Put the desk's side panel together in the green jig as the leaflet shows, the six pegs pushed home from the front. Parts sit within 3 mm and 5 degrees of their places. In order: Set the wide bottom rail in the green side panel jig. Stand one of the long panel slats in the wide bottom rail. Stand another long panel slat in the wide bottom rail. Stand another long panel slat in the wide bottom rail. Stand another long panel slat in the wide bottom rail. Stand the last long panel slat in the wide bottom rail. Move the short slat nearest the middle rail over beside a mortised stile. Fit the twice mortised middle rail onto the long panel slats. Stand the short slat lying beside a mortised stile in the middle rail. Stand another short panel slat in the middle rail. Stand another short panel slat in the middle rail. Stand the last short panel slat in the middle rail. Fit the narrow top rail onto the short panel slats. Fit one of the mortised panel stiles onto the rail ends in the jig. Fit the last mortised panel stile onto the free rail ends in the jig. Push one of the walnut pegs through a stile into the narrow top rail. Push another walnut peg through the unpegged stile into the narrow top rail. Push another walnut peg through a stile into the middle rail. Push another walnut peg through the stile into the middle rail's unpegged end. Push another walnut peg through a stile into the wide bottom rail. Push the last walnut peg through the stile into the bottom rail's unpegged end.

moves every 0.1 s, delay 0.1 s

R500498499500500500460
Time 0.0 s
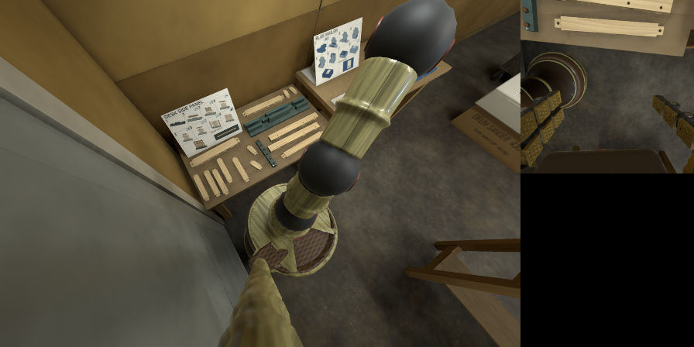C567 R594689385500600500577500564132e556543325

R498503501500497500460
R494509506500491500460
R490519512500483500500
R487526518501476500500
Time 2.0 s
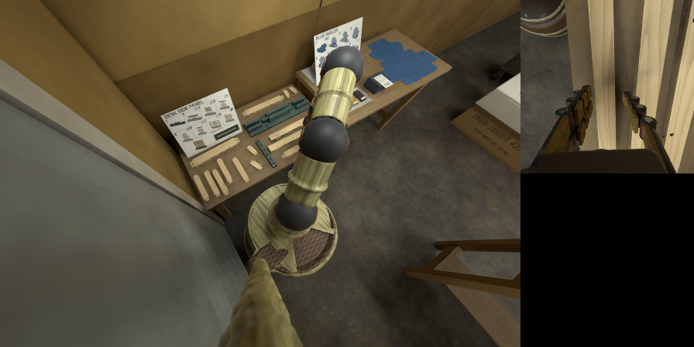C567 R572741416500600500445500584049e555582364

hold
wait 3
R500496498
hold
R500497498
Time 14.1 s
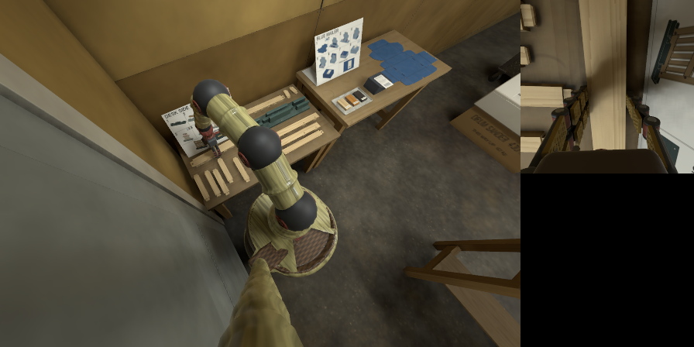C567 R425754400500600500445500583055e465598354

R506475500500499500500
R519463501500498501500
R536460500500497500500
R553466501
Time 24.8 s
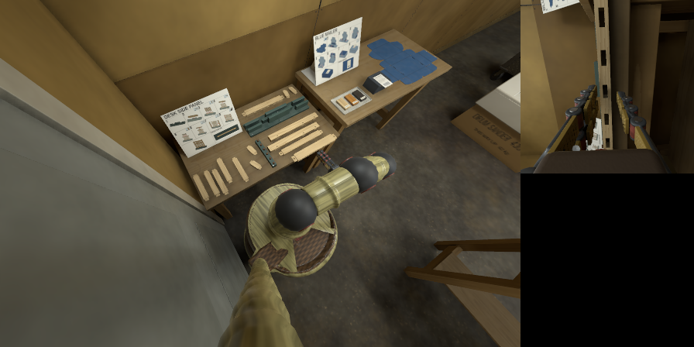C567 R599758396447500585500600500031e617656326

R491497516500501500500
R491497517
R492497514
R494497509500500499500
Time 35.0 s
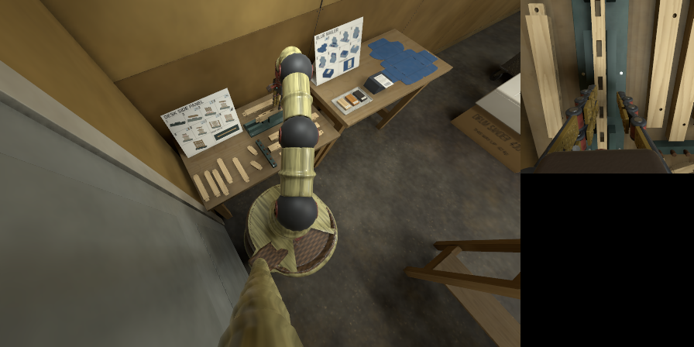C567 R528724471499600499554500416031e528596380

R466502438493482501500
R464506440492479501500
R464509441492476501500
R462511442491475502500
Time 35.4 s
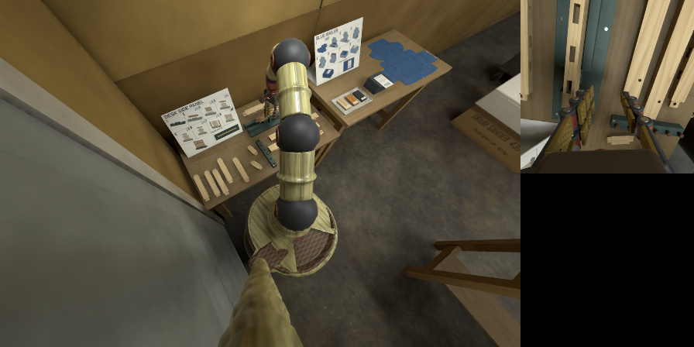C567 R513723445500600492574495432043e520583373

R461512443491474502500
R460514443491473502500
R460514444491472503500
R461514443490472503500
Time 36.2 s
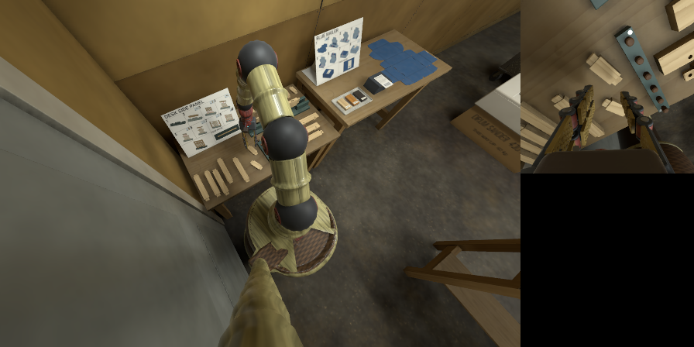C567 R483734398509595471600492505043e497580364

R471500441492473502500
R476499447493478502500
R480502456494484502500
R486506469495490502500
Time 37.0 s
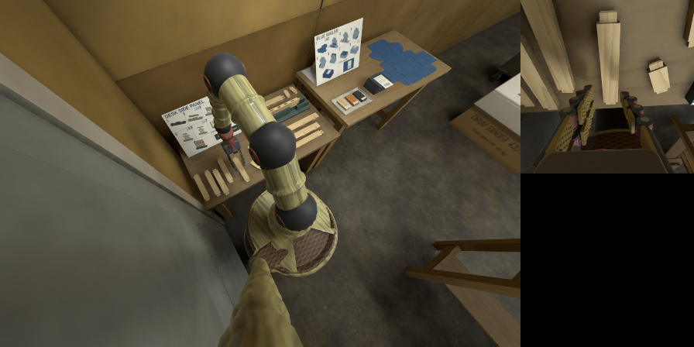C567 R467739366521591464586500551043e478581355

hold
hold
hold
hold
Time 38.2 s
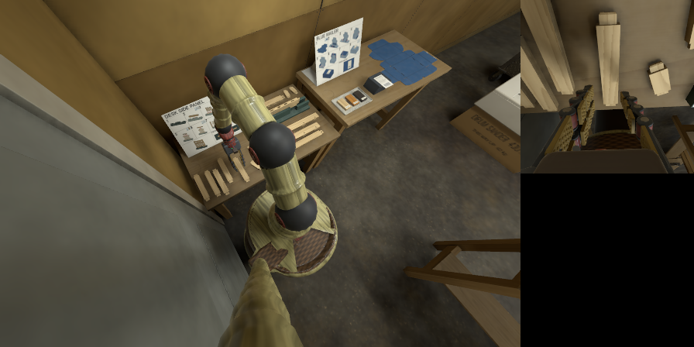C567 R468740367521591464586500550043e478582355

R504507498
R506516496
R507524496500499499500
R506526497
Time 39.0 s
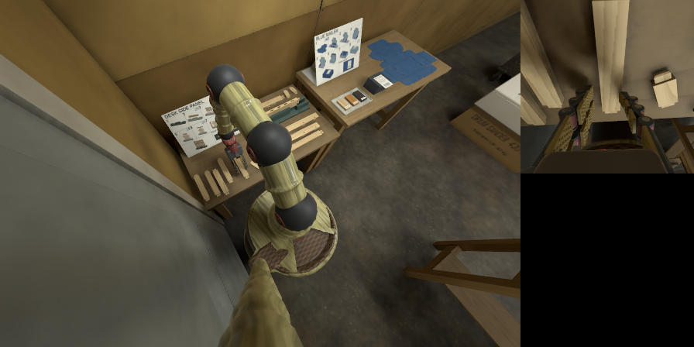C567 R470751366523590464586498551044e475591359

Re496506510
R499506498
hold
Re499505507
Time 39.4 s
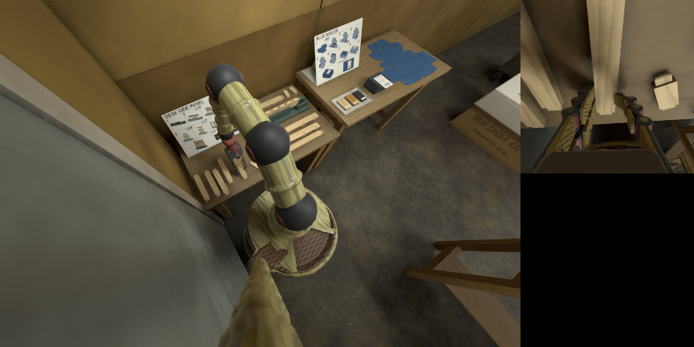C567 R470752366523591464586498551038e475591360

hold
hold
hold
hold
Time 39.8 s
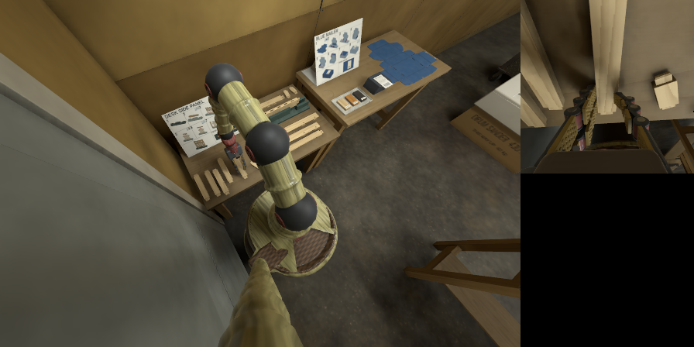C567 R469751366523591465586498551033e474591361

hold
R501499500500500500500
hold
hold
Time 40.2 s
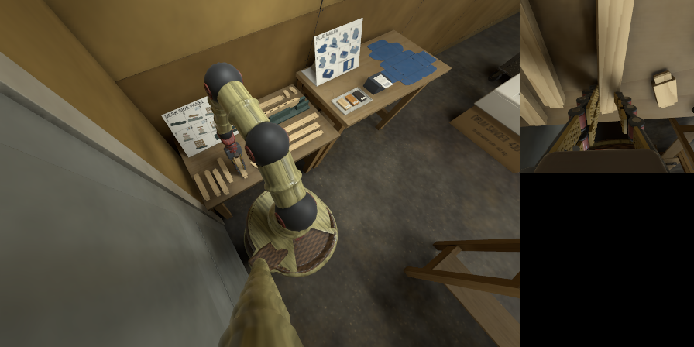C567 R469750367524590465586498552026e474590360

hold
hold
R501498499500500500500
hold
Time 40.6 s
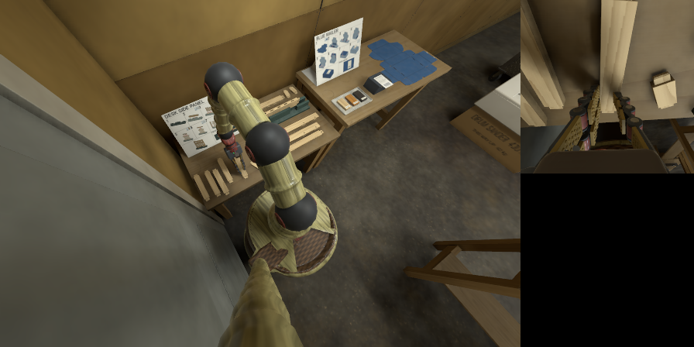C567 R470750366524591465586498552023e475590360

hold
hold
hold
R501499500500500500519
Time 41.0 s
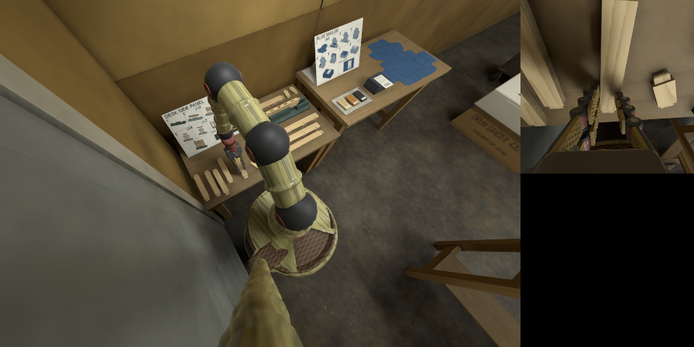C567 R470750366524591465586498552024e475590359

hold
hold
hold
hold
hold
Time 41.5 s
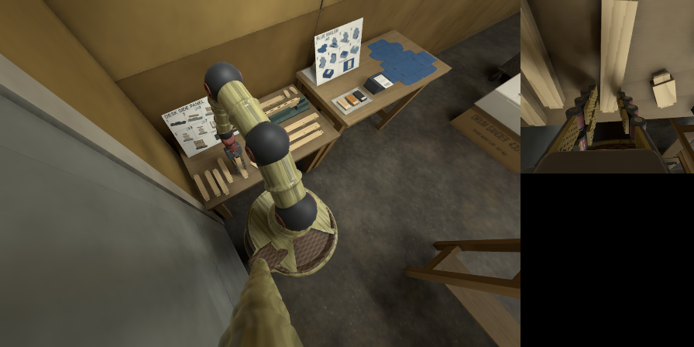C567 R470750366524590465586497552034e475590359

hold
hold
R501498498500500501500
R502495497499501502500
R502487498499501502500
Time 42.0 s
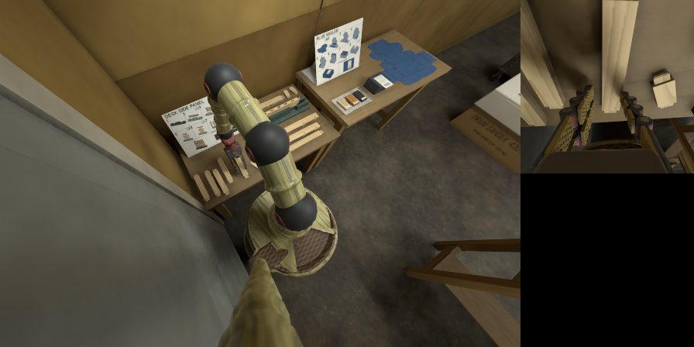C567 R470750366524591465586498552042e475589359

R500475503
R496468509500502501500
R494472513500503500500
R494483512500503500500
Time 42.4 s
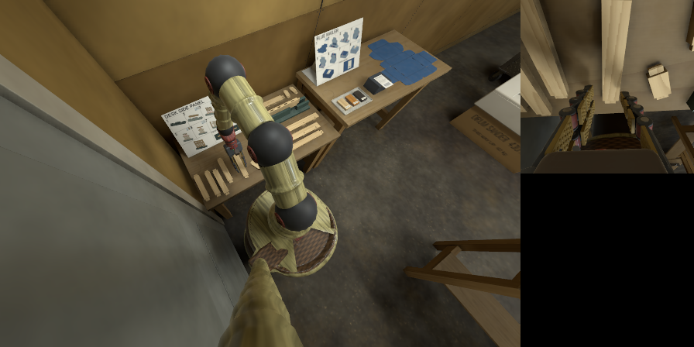C567 R469742367521591464587500550042e478583358

R496498508
R499506503
hold
R501500499500500500500
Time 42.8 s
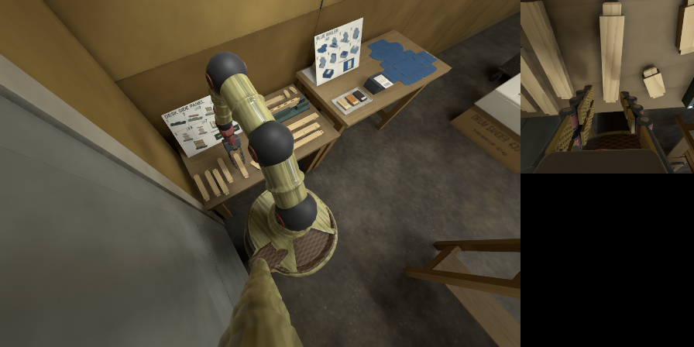C567 R467740371520591463588500548042e478582358

hold
hold
hold
R502507501500501500500
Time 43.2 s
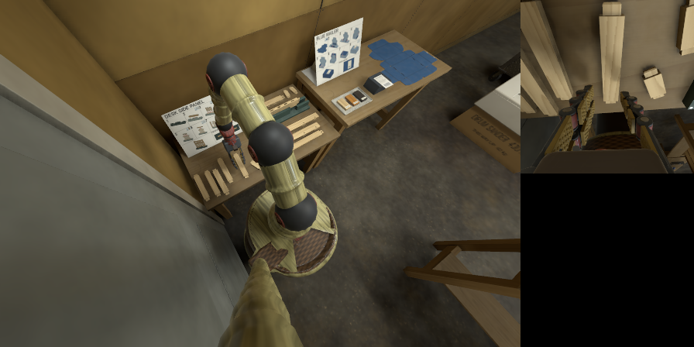C567 R467740371520591463588500548042e478582358

R504516502
R506524502500502500500
R505526502
R503521500
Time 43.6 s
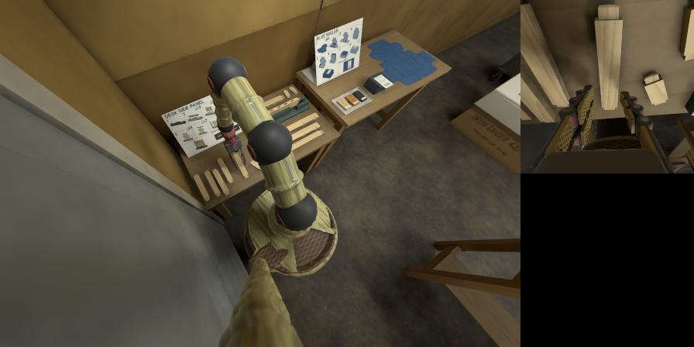C567 R468746372520591463589500546042e478588361

R502514499
R501506500
R501501499
R501500499500500500481
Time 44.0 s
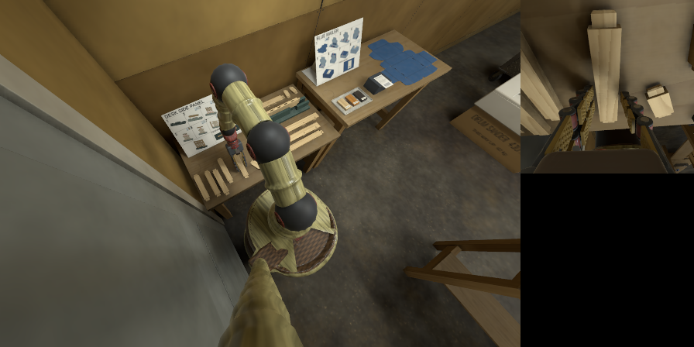C567 R469753372520591462589500546043e477593363

hold
hold
hold
hold
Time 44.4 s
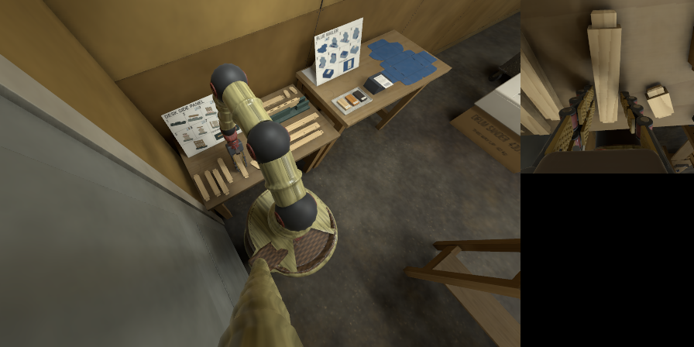C567 R469753372519591462589501546042e477593363

hold
hold
hold
hold
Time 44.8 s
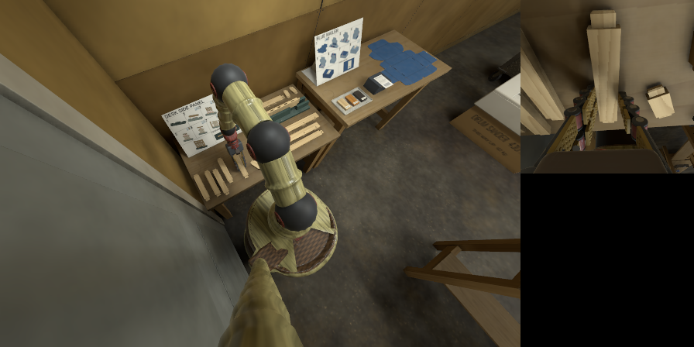C567 R469753372519591462589501546033e478593363

hold
R502490501
R505479504500501501500
R512468515499503506500
R522465525497505511500
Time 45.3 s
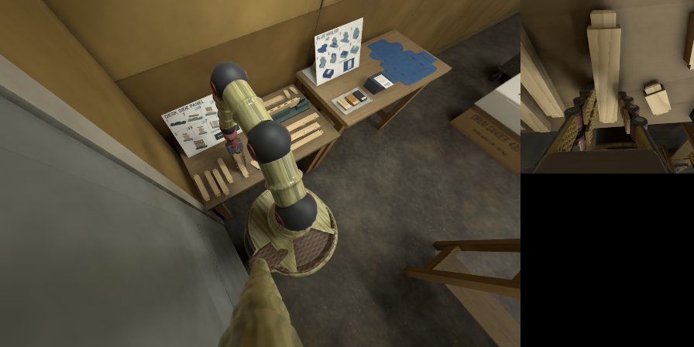C567 R470749372519591462589501545033e479590362

R532468538497509516500
R538475545499512520500
R539479549503514522500
R539480549506514522500
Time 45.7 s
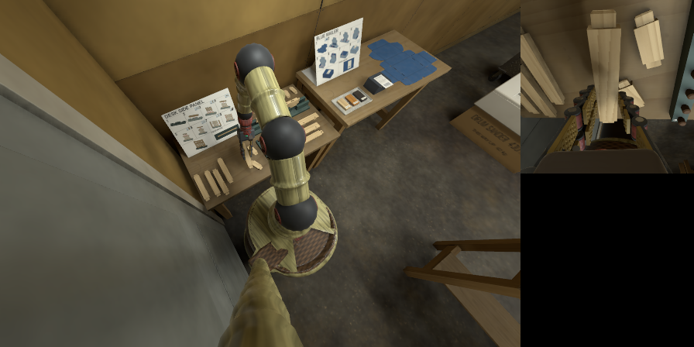C567 R481737387495591459591521535033e500582368

R539479548510513521500
R539478548514511520500
R538479548517509517500
R538479548519508515500
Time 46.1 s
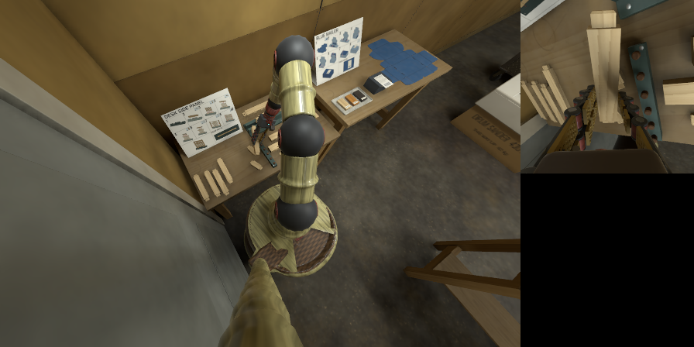C567 R496729407460588475586546522033e525579369

R538479549522507513500
R539479549523505512500
R539479549525505509500
R539478549525504506500
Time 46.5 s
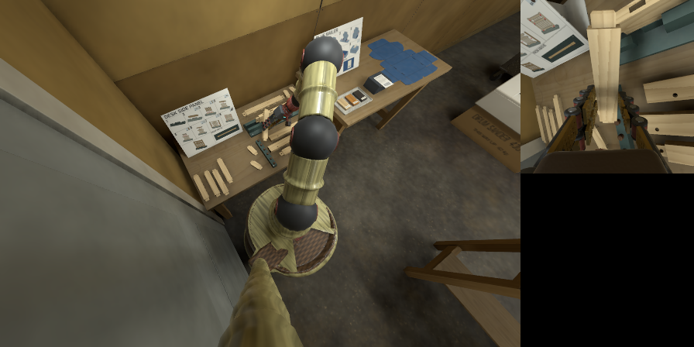C567 R509722425443582500579554528033e543579366

R539478548526504503500
R539478549526504501500
R539479549527504499500
R539479549527504497500e517514501
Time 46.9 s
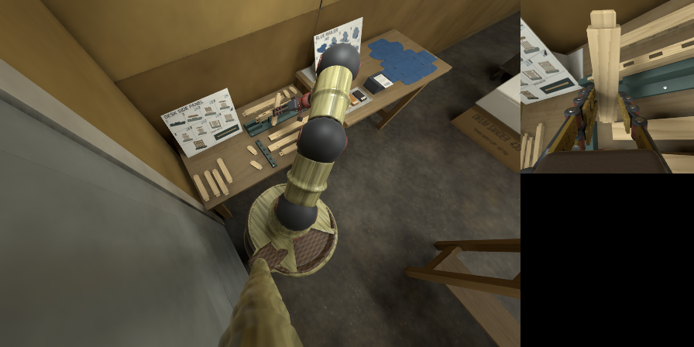C567 R528713449438570535577547543033e553581363

R539479548526504495500e515514504
R538478548525504493500
R535480545524504492500
R532483541522504492500
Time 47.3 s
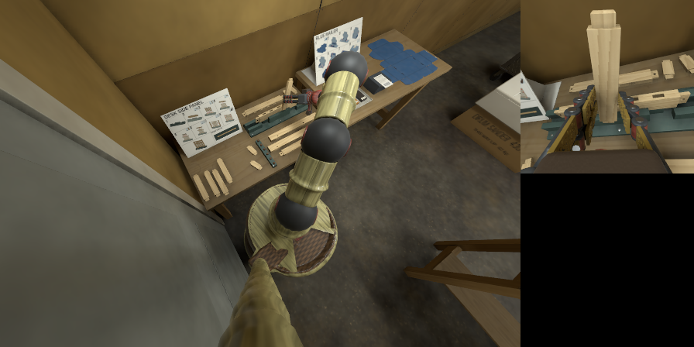C567 R543706467443558558581528552033e560586364

R526491533518504493500
R519501525513503494500
R509509513507501496500
R502510505503500498500
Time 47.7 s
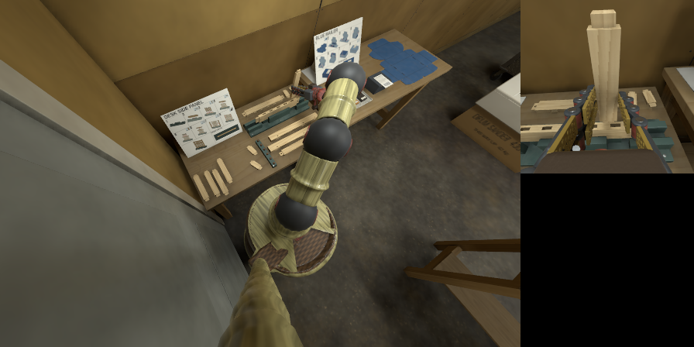C567 R557702485452544576585502552033e563595365

R498506500
hold
hold
hold
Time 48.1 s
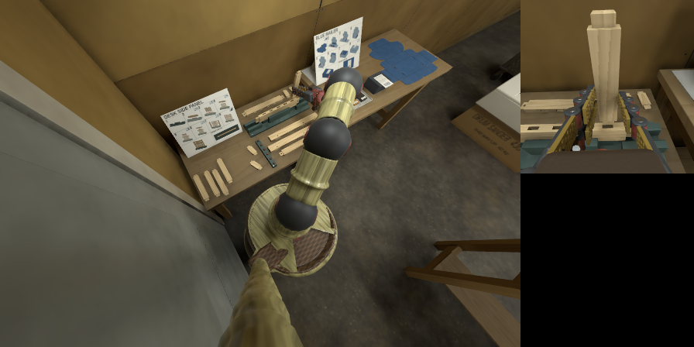C567 R558705486453542577585499552033e564599366

R499499498
hold
hold
hold
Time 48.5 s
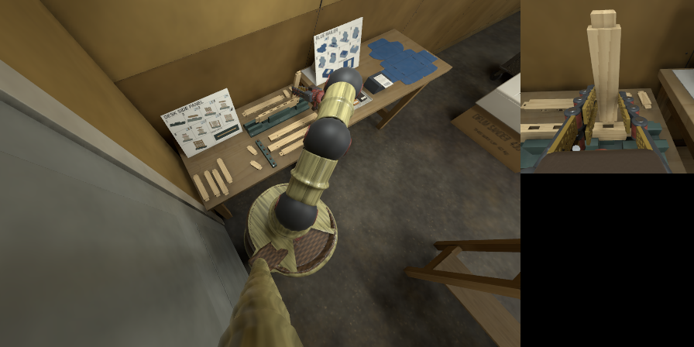C567 R558705486453543577585500552033e564599366

hold
hold
R499497498
hold
R499497498
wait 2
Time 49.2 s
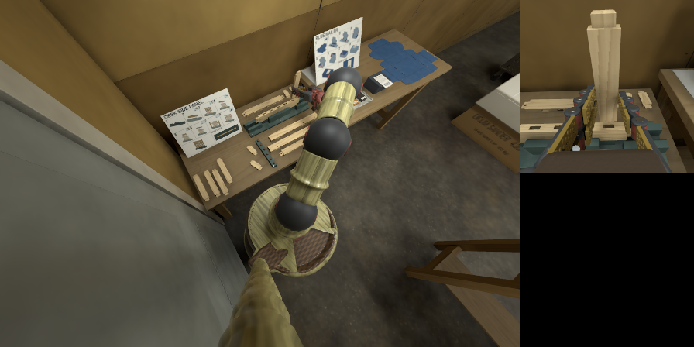C567 R557705486453543577585500552033e564598366

hold
R499499498
R499502499
R499503499
R499503500501501500500
R499502500
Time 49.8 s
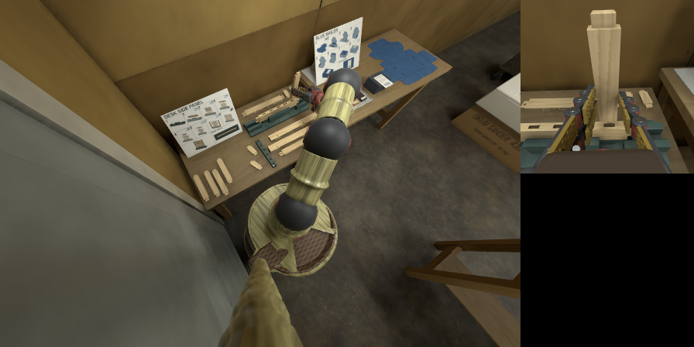C567 R557707486453543577585500552033e563600366

R499503499
R499502500
R499503500
R499503500
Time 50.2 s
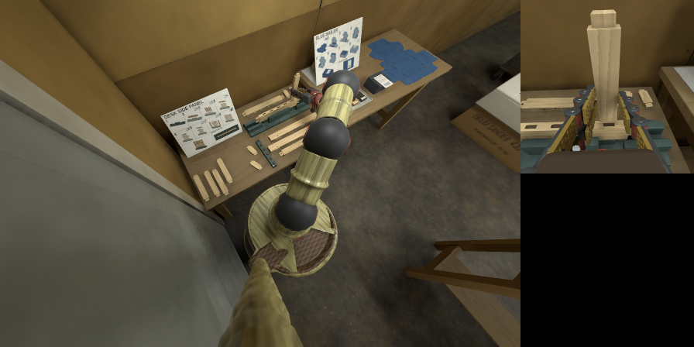C567 R557709487453542578586499552033e563601367

R499503499
R499503499
R499503499500501500500
R500503499
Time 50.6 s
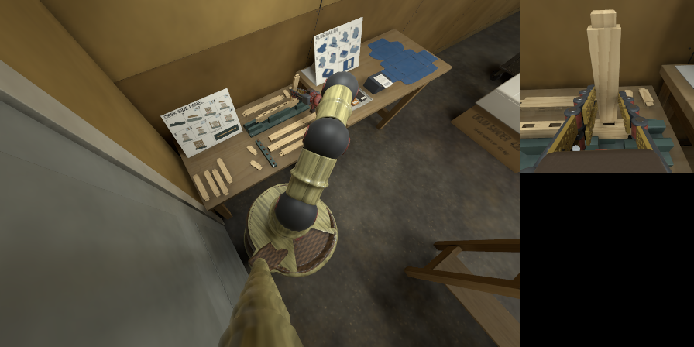C567 R556711487453542578586499552033e563603368

R500503498500500500500
R500503498
R500503498
R499503499
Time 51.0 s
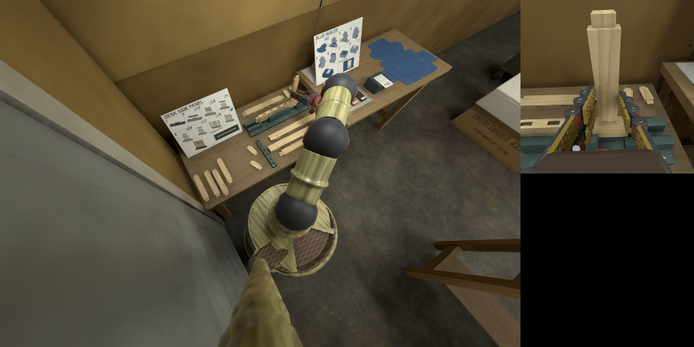C567 R556713487454542578586499551033e563605368

R499503499
R500503499
R500503498
hold
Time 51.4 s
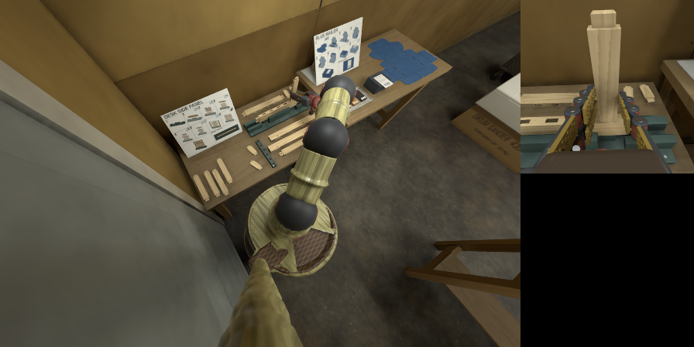C567 R556716487454542578586499551033e563607368

hold
R499499499
R499498499
hold
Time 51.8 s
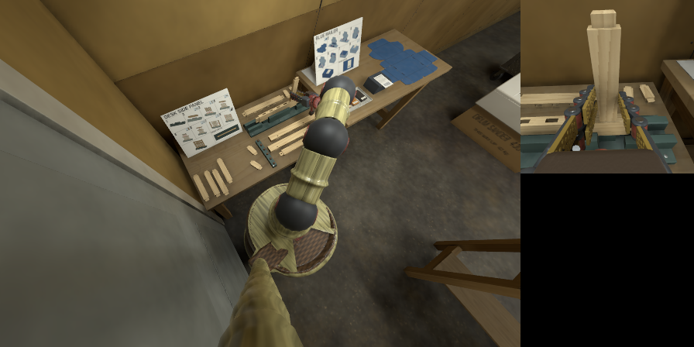C567 R556716487454542578586500551033e564607369

hold
R500498498500500500510
hold
hold
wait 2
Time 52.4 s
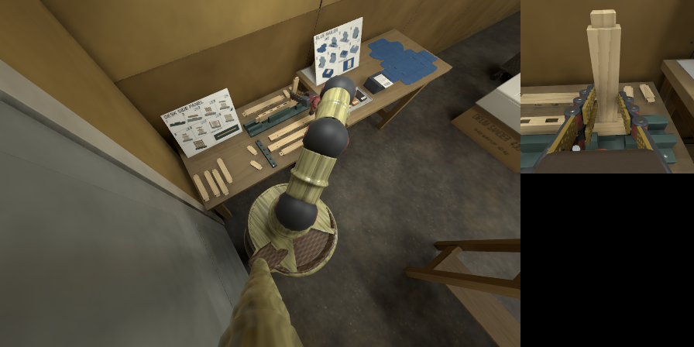C567 R556716487454542578586500551035e564607369

hold
R502494495
R506489488
R505484477498500501500
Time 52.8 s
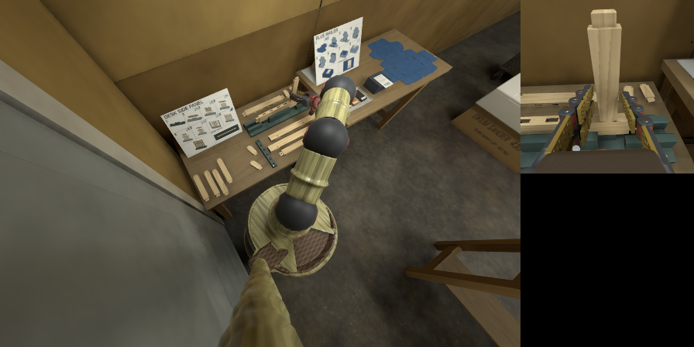C567 R557716487454543578586500551043e564607368

R500484466495499504500
R485489458490498507500
R466500455484496510500
R452508454479495511500
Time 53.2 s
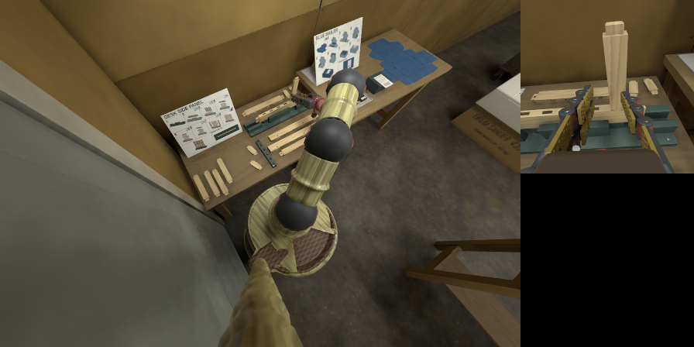C567 R556710475451545574585507552043e564596363

R448511453477494511500
R449510452476494509500
R449509451475494507500
R449509451474494505500
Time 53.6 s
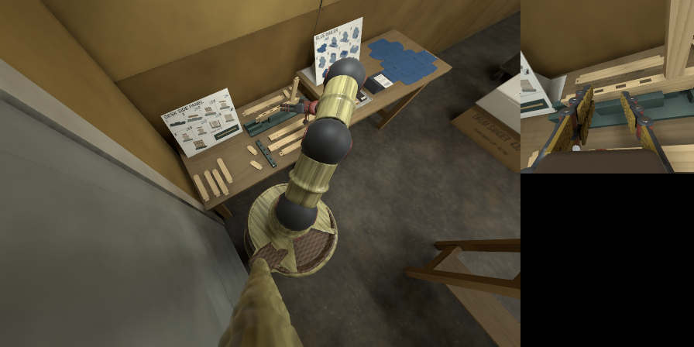C567 R537715456439557555579535550043e559588362

R449510451474493503500
R449511451474493501500
R450510451475493499500
R450509451475493496500
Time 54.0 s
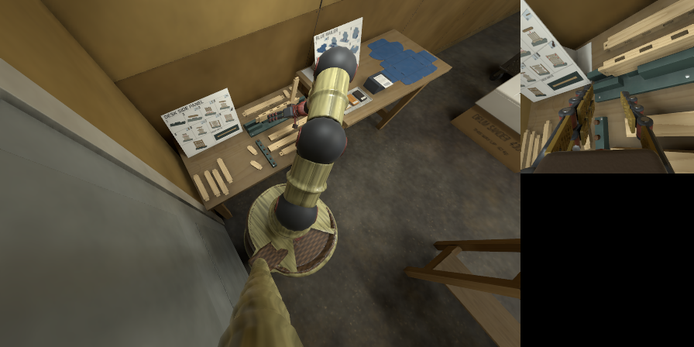C567 R516719436433569527574555540043e549582364

R450509451475493493500
R450510451477492490500
R450511451478491488500
R450510451480490486500
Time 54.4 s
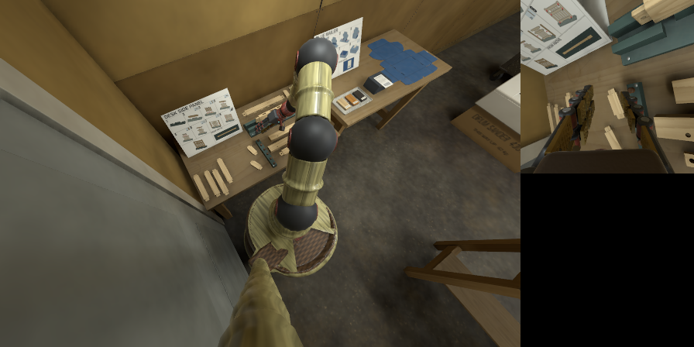C567 R496723416439579496576559527043e535578366

R451509451482489483500
R451509451486488481500
R451509452489487480500
R451509452492486479500
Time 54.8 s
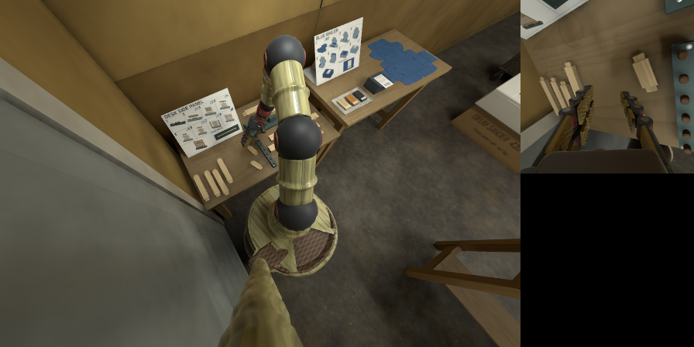C567 R477728397462586468585547525043e513578366

R452509453496485478500
R453509454499486479500
R455508456502488480500
R461509462504491483500
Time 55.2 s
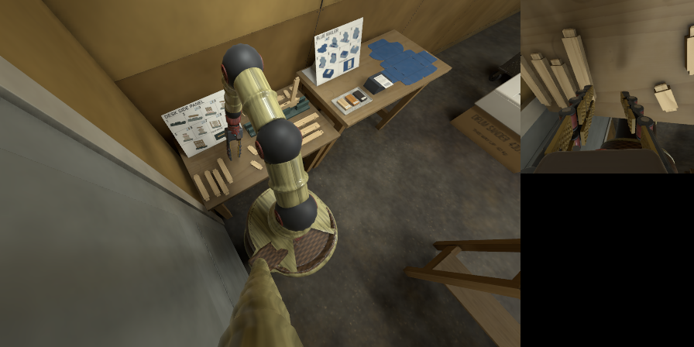C567 R458732378497590457589522541043e485580360

R469511468505495487500
R479513479504498492500
R490514489
R497511496500500499500
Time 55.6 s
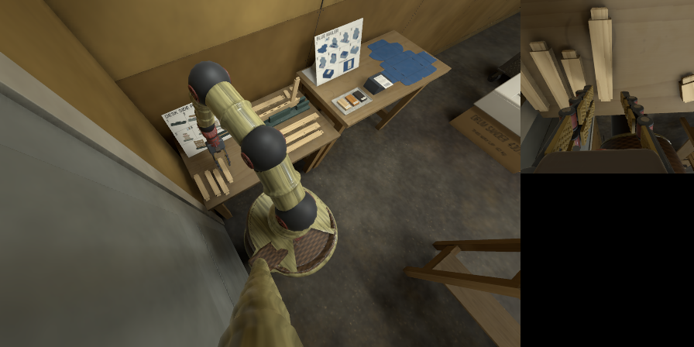C567 R446737366519591463587502549043e467584350

hold
hold
hold
hold
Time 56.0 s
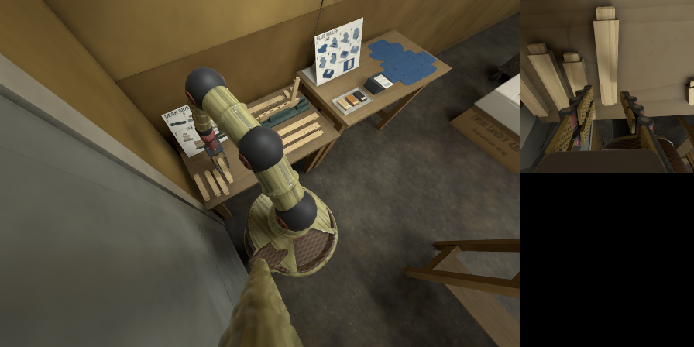C567 R443741364521591464587500549043e464587350

hold
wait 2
R502499501
R503499502
hold
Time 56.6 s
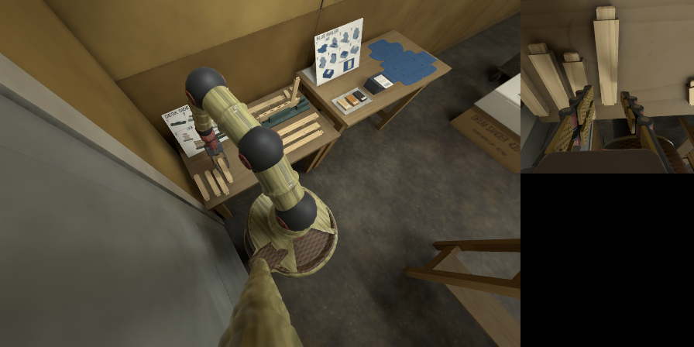C567 R443741364521591464587500549043e465587350

hold
hold
R502507498
R503515498
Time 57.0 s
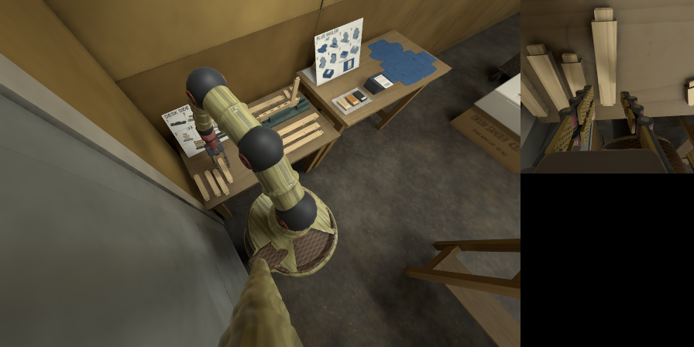C567 R444741364521591464587500549043e465587351

R504523497
R502524499
R502519499
R501512499
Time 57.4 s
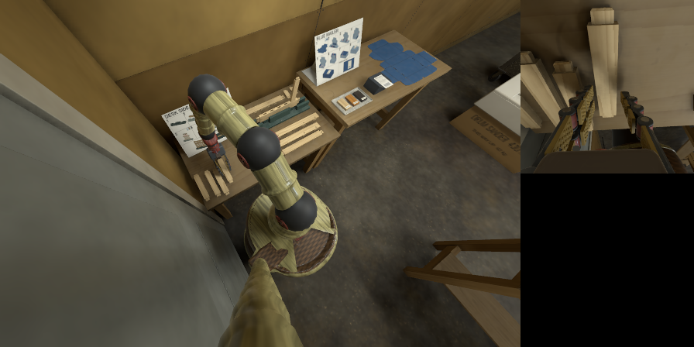C567 R445751364521591463587500549043e463594353

R501505500
hold
hold
R501500500500500500481
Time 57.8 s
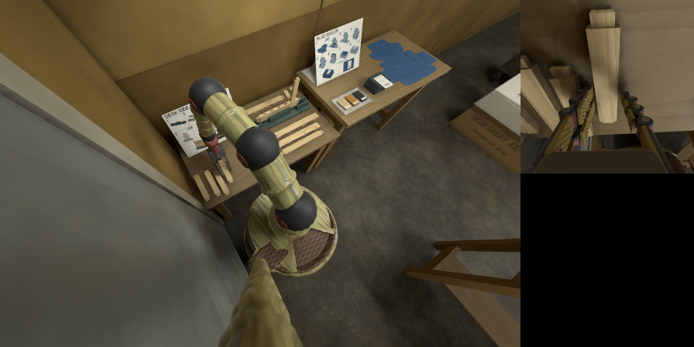C567 R444753364521591464587500549043e462596354

hold
hold
hold
hold
hold
